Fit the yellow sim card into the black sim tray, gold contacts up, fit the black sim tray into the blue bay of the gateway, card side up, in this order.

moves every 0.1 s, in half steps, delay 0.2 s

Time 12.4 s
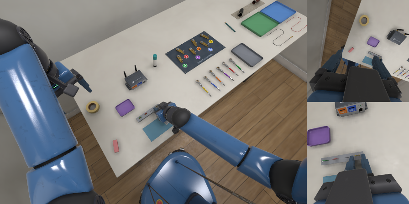C565 R502668317464579550581500558023e578590239 L434599297500600500565500576094e466565228

hold
hold
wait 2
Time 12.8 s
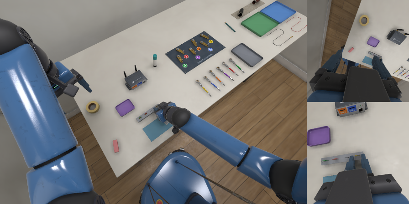C565 R502668317464579550581500558023e578590239 L434599297500600500565500576094e466565228

hold
R500500500500500500496
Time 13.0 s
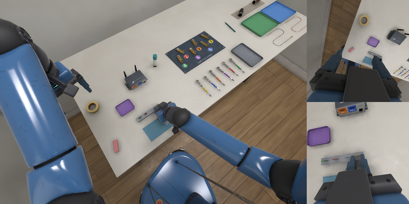C565 R502668317464579550581500558018e578590239 L434599297500600500565500576094e466565228

hold
hold
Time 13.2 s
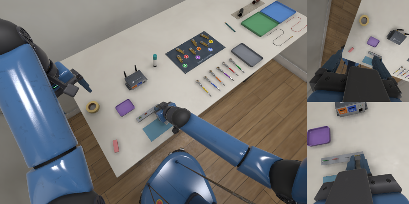C565 R502668317464579550581500558015e578590239 L434599297500600500565500576094e466565228

hold
R500490500
R500480498
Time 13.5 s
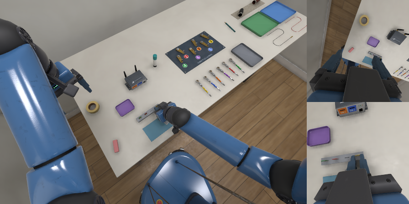C565 R502668317464579550581500558015e578590239 L434599297500600500565500576094e466565228

R502472498498504498500
R506470498494510496500
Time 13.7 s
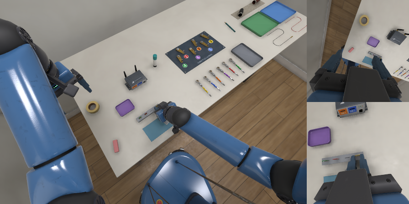C565 R502666317464579550581500558015e578590239 L434599297500600500565500576094e466565228

R512474495486522493500
R519482491477536488500
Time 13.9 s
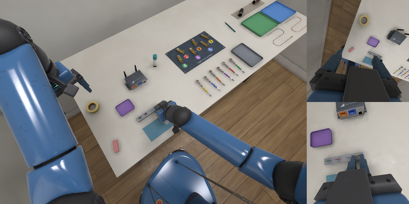C565 R502663317466580549583500556015e579590238 L434599297500600500565500576094e466565228

R523490490471546488500
R527496488467552488500
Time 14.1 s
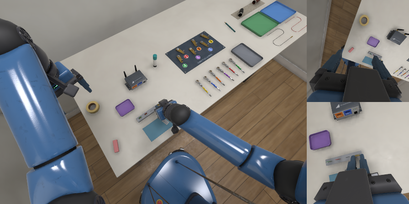C565 R505660316477586546590501544015e578590240 L434599297500600500565500576094e466565228

R527498488463554489500
R527496488462554495500
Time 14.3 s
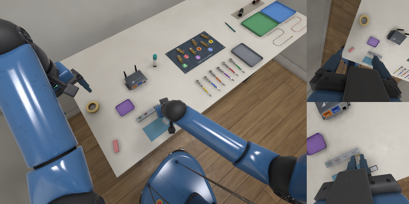C565 R507660315486590540595501530015e577590241 L434599297500600500565500576094e466565228

R527498490462552499500
R527502490462552501500
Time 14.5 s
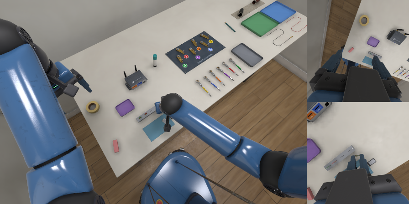C565 R510659313496596529599501510015e573591244 L434599297500600500565500576094e466565228

R527508492464554505500
R527510492463554509500
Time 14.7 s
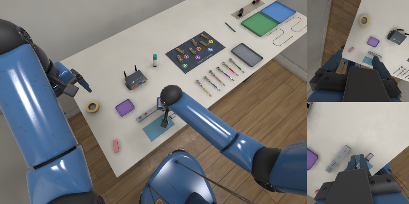C565 R513660312501599512599501485015e568592247 L434599297500600500565500576094e466565228

R527512492465552513500
R527514494467552516500
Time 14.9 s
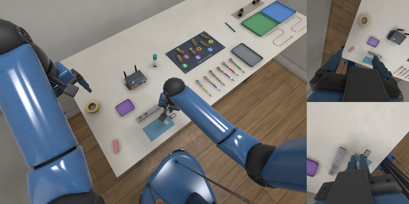C565 R516661311498600497593501464015e565592249 L434599297500600500565500576094e466565228

R529516494471550518500
R526514496474546520500
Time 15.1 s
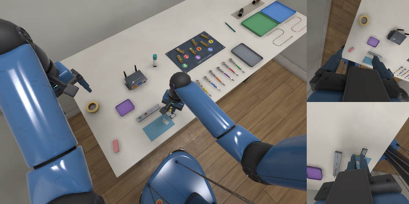C565 R519662310492599488587501450015e565592250 L434599297500600500565500576094e466565228

R522510496478540520500
R518508497485532517500
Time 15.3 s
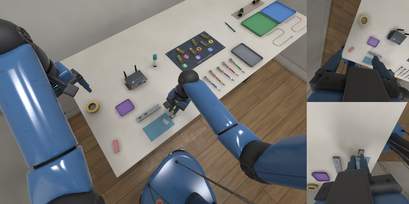C565 R522664310482596480576501435015e564592250 L434599297500600500565500576094e466565228

R512506499491522511500
R506504498496512506500
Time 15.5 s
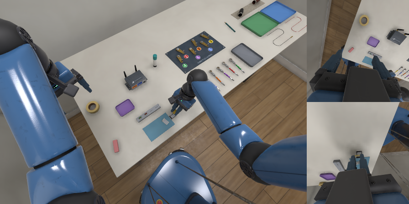C565 R524665310471593476565501424015e564592250 L434599297500600500565500576094e466565228

R504502498498506502500
hold
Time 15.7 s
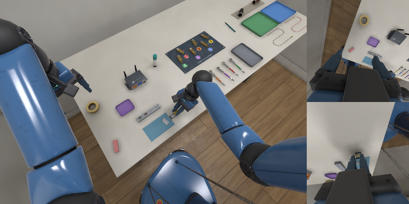C565 R525665309466591476560501420015e564592249 L434599297500600500565500576094e466565228

R500500500
hold
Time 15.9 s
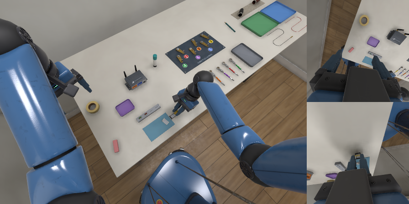C565 R525666309465591476558500419015e564592249 L434599297500600500565500576094e466565228

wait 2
R494500496
R489502491500498502500
